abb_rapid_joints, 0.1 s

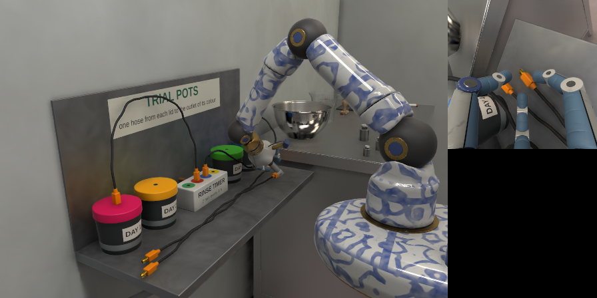R joints 18 45 8 105 -73 60 -36, 476 -278 47, -12 -76 -64, 10 64 -77, 36, tips 0 -26 146, 22 13 146, -22 13 146. Torso joints 534. Base. Camera 1 855 484, 49 -82 -29, -86 -51 -2
MoveAbsJ [17.7,44.6,8.3,105.4,-72.9,59.8,-36.0], vmax, fine, tool0;
g_MoveTo 35.6;
Set_thumb [0.0,-26.3,146.4];
Set_index [22.1,12.7,146.4];
Set_middle [-22.2,12.7,146.4];
Set_torso [534.4];
Set_base [0.0,0.0,0.0];

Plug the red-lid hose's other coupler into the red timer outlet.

MoveAbsJ [18.3,46.9,7.5,103.2,-73.4,59.0,-36.2], vmax, fine, tool0;
g_MoveTo 27.8;
Set_thumb [0.0,-25.3,146.4];
Set_index [20.1,11.7,146.4];
Set_middle [-20.2,11.7,146.4];
Set_base [0.1,0.0,0.0];
